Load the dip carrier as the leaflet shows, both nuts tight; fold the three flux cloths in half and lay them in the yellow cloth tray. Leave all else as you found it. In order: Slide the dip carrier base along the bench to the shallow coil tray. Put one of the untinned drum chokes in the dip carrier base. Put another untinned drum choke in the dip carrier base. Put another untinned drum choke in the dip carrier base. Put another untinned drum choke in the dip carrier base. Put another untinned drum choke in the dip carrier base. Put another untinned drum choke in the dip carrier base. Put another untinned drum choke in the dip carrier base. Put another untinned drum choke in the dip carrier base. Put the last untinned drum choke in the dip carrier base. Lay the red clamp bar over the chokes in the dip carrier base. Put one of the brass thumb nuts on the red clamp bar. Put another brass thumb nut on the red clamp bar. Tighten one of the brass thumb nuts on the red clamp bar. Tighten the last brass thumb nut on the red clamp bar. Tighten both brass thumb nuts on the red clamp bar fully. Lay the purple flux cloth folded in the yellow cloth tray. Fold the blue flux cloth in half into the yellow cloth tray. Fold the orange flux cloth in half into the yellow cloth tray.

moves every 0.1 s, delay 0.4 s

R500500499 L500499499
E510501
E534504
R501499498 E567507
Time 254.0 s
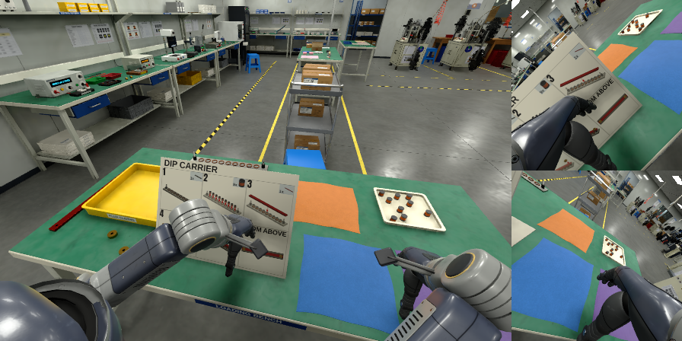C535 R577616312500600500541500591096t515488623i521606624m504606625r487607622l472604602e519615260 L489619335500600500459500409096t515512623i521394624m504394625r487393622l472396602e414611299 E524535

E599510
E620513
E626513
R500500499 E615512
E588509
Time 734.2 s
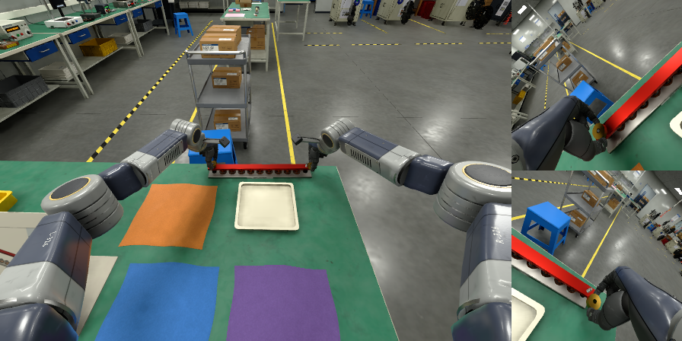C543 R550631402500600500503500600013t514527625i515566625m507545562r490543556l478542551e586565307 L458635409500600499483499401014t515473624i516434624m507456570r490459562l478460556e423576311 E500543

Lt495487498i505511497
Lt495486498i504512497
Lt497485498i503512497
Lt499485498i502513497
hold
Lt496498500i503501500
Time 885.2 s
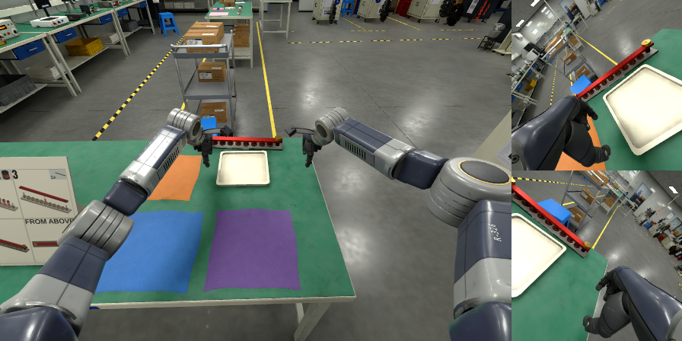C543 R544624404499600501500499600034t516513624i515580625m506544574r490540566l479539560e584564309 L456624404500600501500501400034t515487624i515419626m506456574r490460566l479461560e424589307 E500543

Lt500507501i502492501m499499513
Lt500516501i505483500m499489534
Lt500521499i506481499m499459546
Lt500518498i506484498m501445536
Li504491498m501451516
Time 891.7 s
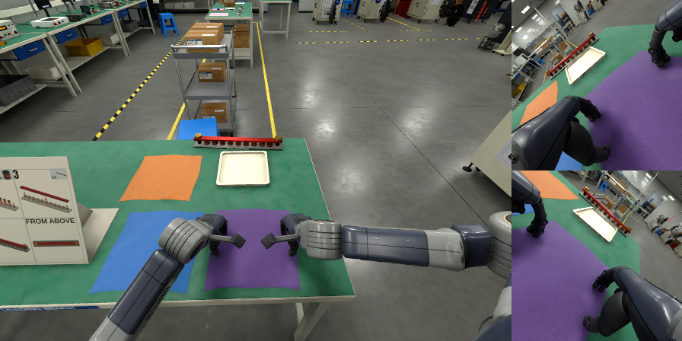C543 R523646335497600500489500599052t515513624i524580625m506580625r490540566l479539559e603577293 L471647335504600500490501400052t515487624i524420625m506420625r490460567l478461560e423630253 E500543

R500502499m501500500
hold
Rm501500501
hold
R499502499 Lt499499500
Rm500501501 Lm500498501
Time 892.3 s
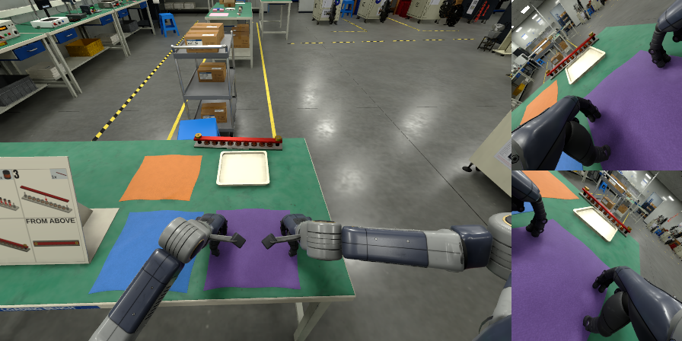C543 R523646335497600500489500599052t515513624i524580625m506580625r490540566l479539559e603578293 L471647335504600500490501400052t515487624i524420625m506420625r490460567l478461560e423630253 E500543

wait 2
Rt500505500i500495500m500495500 Lt500495500i500505500m500504501
hold
Ri500495500 L500503499i500505500m500505500
Rt500505500i500495500m500499500 Lt500495500i500505500m500505500
Ri500495500 Li500505500m500501500
Rt500505500i500495500 Li500505500
Rt500506500i500495500m500499500 Lt500494500i500505500
Ri500495500m500499500 Li500505500m500501500
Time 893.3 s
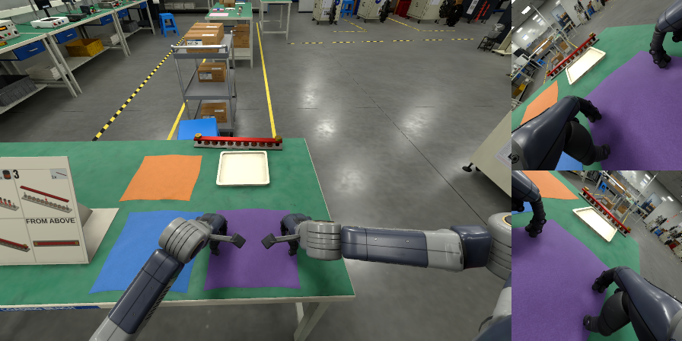C543 R523646335497600500489499599048t515514625i524575625m506579625r490540566l479539559e603578293 L471646335504600501490501400047t515485625i524425625m506421626r490460567l478461560e423630253 E500543

Ri500495500m500499500 Li500505500m500501500
Rt500507499i500495500m501500500 Lt500499500i500505500m500501500
Rt500502499i500495500 Li500505500
Ri500495500 Li500505500
Ri500495500 Li500505500
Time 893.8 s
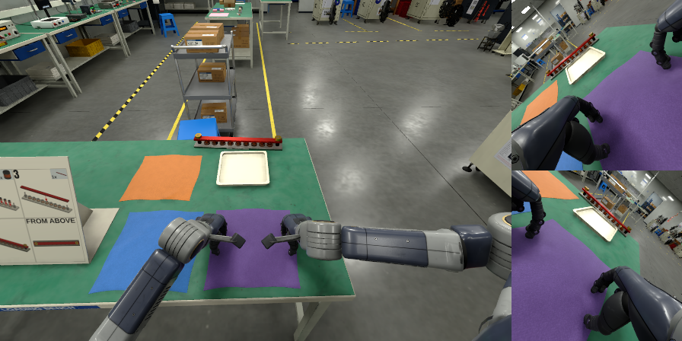C543 R523646335497600500489500599043t515516625i524568625m506580625r490540566l479539559e603578293 L471646335504600500490501400043t515484625i524433625m506420625r490460567l478461560e423630253 E500543

Ri500494500 Li500505500
Rt500501500i500493499m500501500 Li500506500
Rt500502500i500497499m499500500 Li500506500
Rt501516498i498492497m499492499r500500498l500500499 Li500506499
R499503498t502530493i497486494m499485497r500500497l500500497 Li500506499
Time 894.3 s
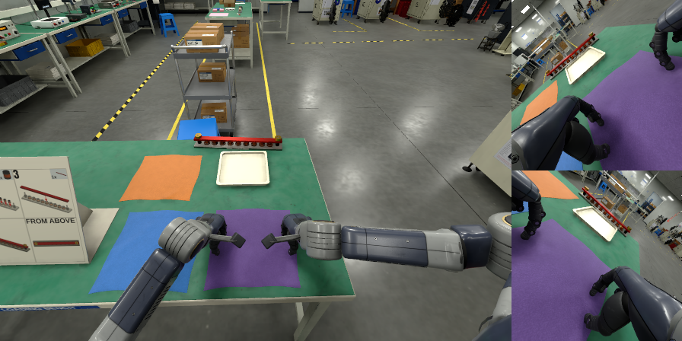C543 R523646335497600500489499599039t515517624i524561626m507580625r490540566l479539559e603578293 L471646335504600500490500400039t515484625i524440626m506420625r490460567l478461560e423629253 E500543

Rt504538487i496482492m500480495l501500497 Li500505499
R500503498t503529488i497485494m500483495r500500497
Ri497486495m500488496r500500497l501501498 Lt500489498i499502499m500504499r500500499l501500499
Rt501487506i503506503m500505504r500500503l500500503 Lt501474495i497507497m500511498r500500497l501500497
R500500500t502491506i502502503m500504506 L500500500t503461488i495513493m500518495
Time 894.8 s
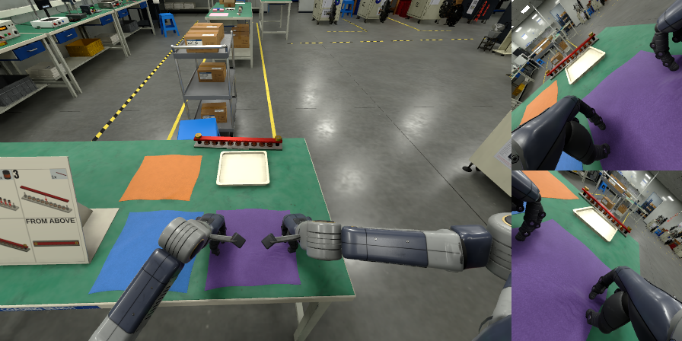C543 R523647335497600500489499599017t516531622i523552623m506575624r490540564l478540558e603578293 L471646335504600500490500400035t515484625i524449625m506420625r490460567l478461560e423629253 E500543

Rt502493505i501501502m500503505 Lt504463486i495514493m499518495r500500497l501500497
Rt501500502i501499501m500499502 Lt504475489i495513493m499513496r500500497l501500497
Rt501503501i501498499m500497501 Lt505480491m500508499r500500497
R499502498t501504501m500497501 Lt505485494i495512494m500506500r500500497l500500498
Rt501505500m500496500 Lt506484493m500507499r500500497l500500498
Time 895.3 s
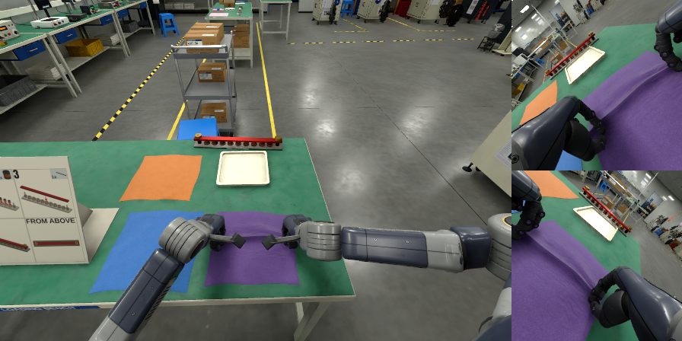C543 R523647335497600500489500599002t514538622i523548624m506562623r490540565l479539559e603578292 L471647335504600500490500400006t515465621i522457623m506430623r490460564l479461558e423629253 E500543

Rt501507500m501500500 Lt506481491m500509497l500500498
Rt501508499 Lm500510496r500499497l500499498
R500502499t503511496i498499499m500496498 Lt506480490
Rt505525489i496492497m499488495r500500497l500500498 Li495513493l500499499
Rt506536480i494485493m498482491 Lr499499499l500499499
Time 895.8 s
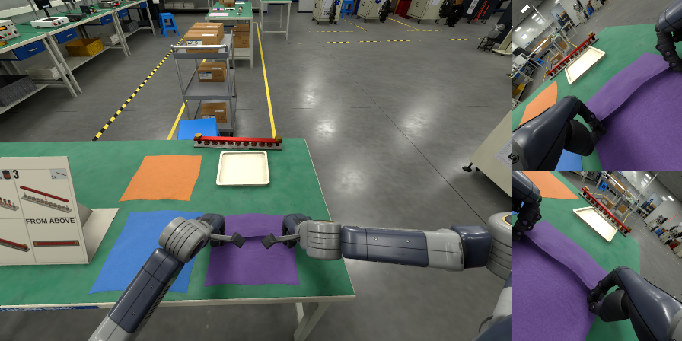C543 R523646335497600500489500599000t514538625i524547624m506559626r490540566l479539560e603578293 L471646335504600500490500400000t513454619i522458623m505440622r490460560l479461554e423629253 E500543

Rt507535480i495484492m498482491r500500497l501500497 Lm500511496
Rr500500497 Lr500499499l500499499
Rt508531482r500500497l501501498 Lt506480489r500498499
Rt507529483r500500497l500500498 Lt506479489
Rr500500497l500500498
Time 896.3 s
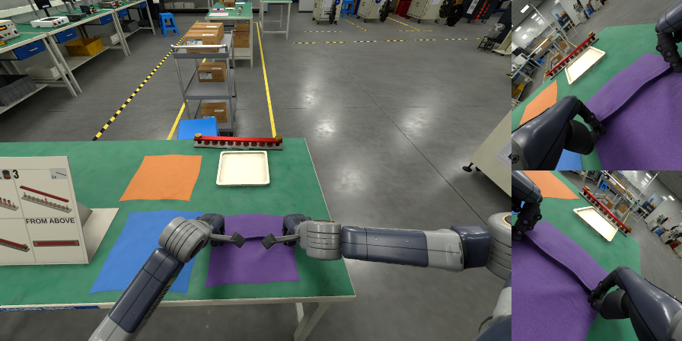C543 R523647335497600500489500599000t512545623i523546624m505558624r490540564l479540558e603578292 L472647335504600500490500400000t513453619i522457623m506440622r490459557l478459552e423629253 E500543

Rl500500498
Rr500501497l500501498
Rl500501498
Rl500501498 L499499499
R501498499r499501499 L499497499
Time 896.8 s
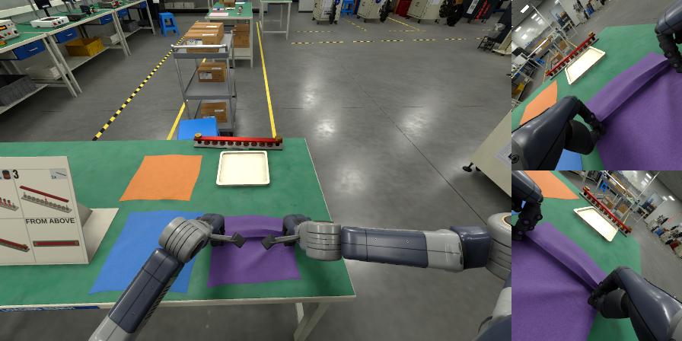C543 R523647334497600500489500599000t513550622i522544623m500557624r491540559l479540554e603578292 L472646335504600500490500400000t513453619i522458623m506440623r490457556l478458551e423629253 E500543

R501496499l500501499 L500495499
R500493500r499502499 L500493499
R500491500t507528483 L500491499m499511495
R500489499 L499489499
R500488499 L499489499
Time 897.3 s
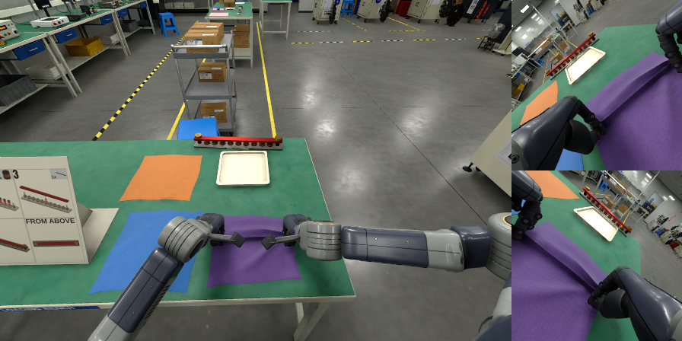C543 R523646334497600500489500599000t513550622i522544623m500557624r490541557l478541551e603578292 L471646334504600500490500400000t513453620i522458623m506440623r490457556l478458551e423629253 E500543

R500488499 L500488499
R500489499 L500489499
R500491499 L499491499
R500493499e500493502 L499493499
R500495500 L500495499
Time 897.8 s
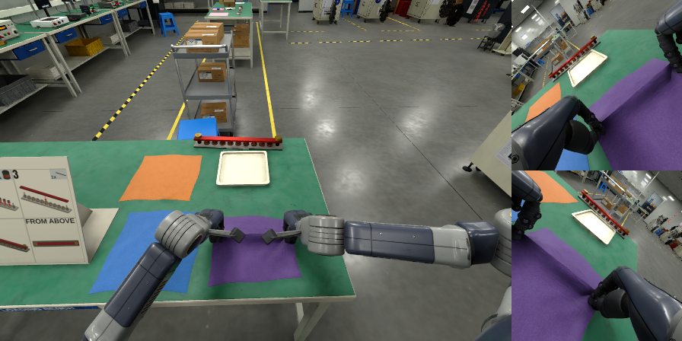C543 R523641334497600500489500599000t513550622i522544623m500557624r490543556l478542551e604575292 L471641334504600500490500400000t513453619i522458623m505440623r490457556l478458551e421628257 E500543

R500497499 L499497499
R500498499
hold
hold
hold
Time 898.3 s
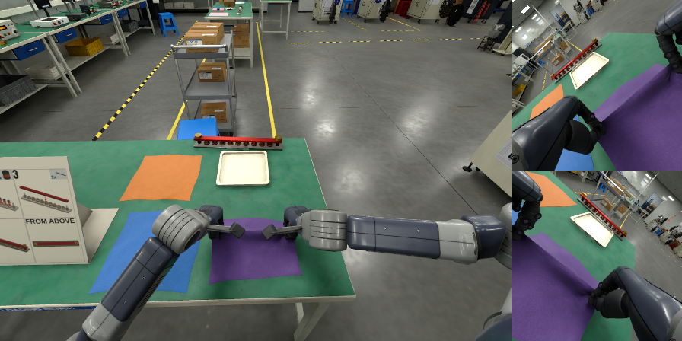C543 R523637334497600500489500599000t513550622i522544623m500557624r490543556l478542551e604572293 L472637334504600500490500400000t512453619i522458623m505440623r490457556l478458551e420627261 E500543

R501497499 L500497499
R501494499 L500493499
R500490499 L500490499
R500487499 L499487499
R500483499 L499483499
R500480500 L500481499
R500480499e500486502 L500480499
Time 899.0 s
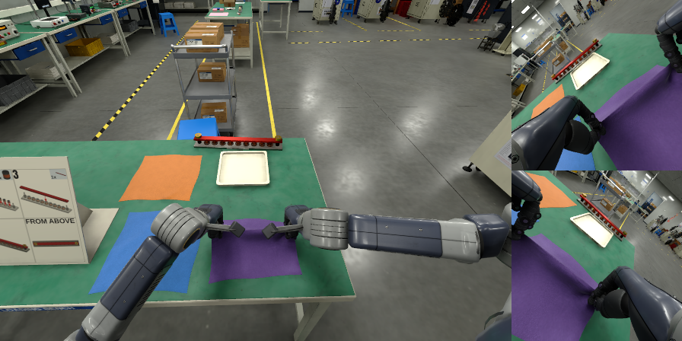C543 R523636334497600500489500599000t513550622i522544623m500557624r490543556l478542551e604572293 L472635334504600500490500400000t513453619i522458623m505440623r490457556l478458551e419626262 E500543

R500480499e502486501 L499479499
R500479499e502488500 L499479499
R500479499e502489500 L500480499
R500480499e500488501 L500480499
R500480499e501488500 L499479499e499494513
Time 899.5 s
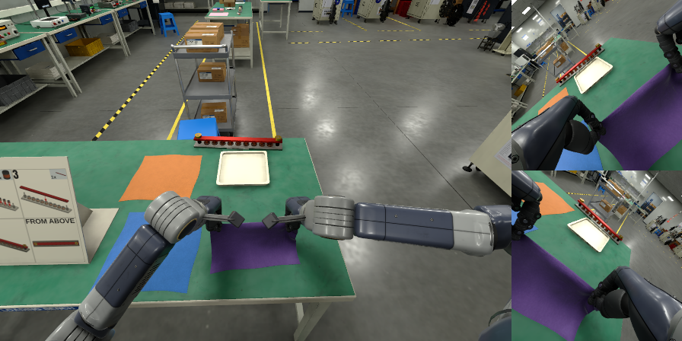C543 R523627334497600500489500599000t513550622i522544623m500557624r490543556l478542551e605566293 L472626334504600500490500400000t512453619i522458623m505440623r490457556l478458551e417622270 E500543

R500479499e501488499 L499479499e497486518
R500480499e501489499 L500480499e495484519
R500483499e499491500 L500483499
R501485499 L500486499
R500489499 L499489499
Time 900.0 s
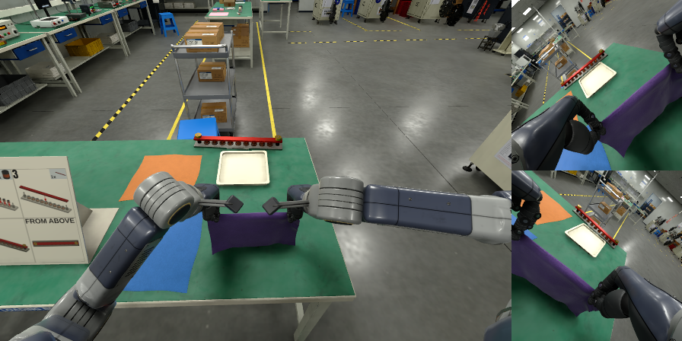C543 R523616334497600500489500599000t513550622i522544623m500557624r490543556l478542551e605560293 L471615334504600500490500400000t513453619i522458623m505440623r490457556l478458551e417617280 E500543

R500492499 L499492499
L500496499
hold
R500499499
hold
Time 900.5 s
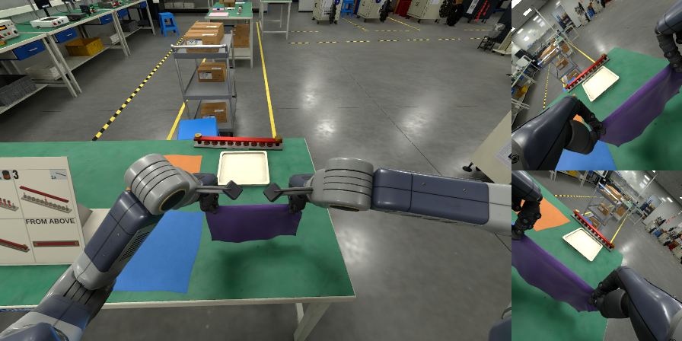C543 R523607334497600500489500599000t513550622i522544623m500557624r490543556l478542551e605555293 L472606334504600500490500400000t512453619i522458623m505440623r490457556l478458551e416610287 E500543

hold
hold
hold
hold
hold
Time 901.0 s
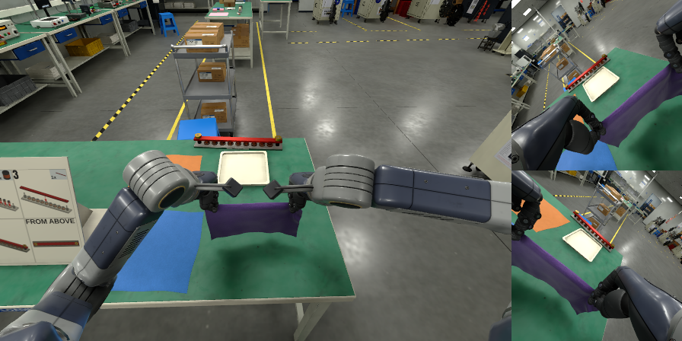C543 R523606334497600500489500599000t513550622i522544623m500557624r490543556l478542551e605555293 L472605334504600500490500400000t512453619i522458623m505440623r490457556l478458551e416610288 E500543

hold
hold
hold
hold
hold
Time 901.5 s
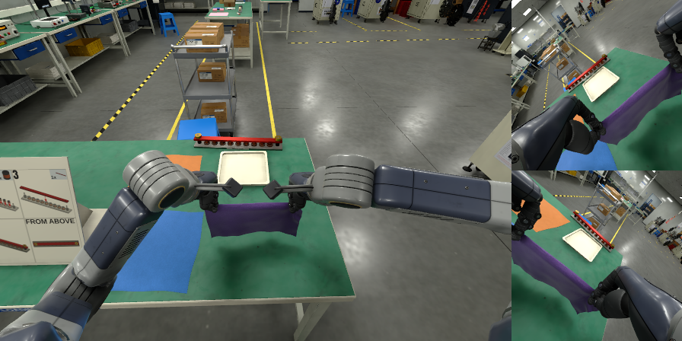C543 R523606334497600500489500599000t513550622i522544623m500557624r490543556l478542551e605555293 L472605334504600500490500400000t512453619i522458623m505440623r490457556l478458551e416610288 E500543

R501499496 L500499496
R502498493500501500500 L501498493500501500500
R503497489500502499500 L502496489500502499500
R504496486500503499500 L503495486500502499500e495496502
R505495483500503499500 L504494483500503499500e490491504
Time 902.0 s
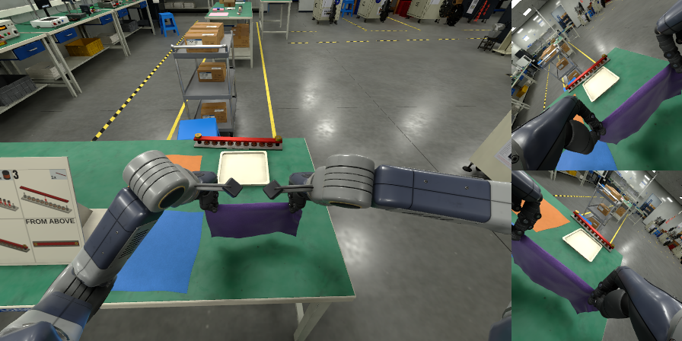C543 R523606334497600500489500599000t513550622i522544623m500557624r490543556l478542551e605555293 L472605334504600500490500400000t512453619i522458623m505440623r490457556l478458551e416610288 E500543

R506494480500504498500 L504493480500503498500e489489504
R506494479501504498500 L505493479500503498500e489489503
R506494479500504499500 L505494479499503498500e490488504
R506494479500504499500 L505494479499504498500e490487505
R506494479500504498500 L505493479500504499500e490486506
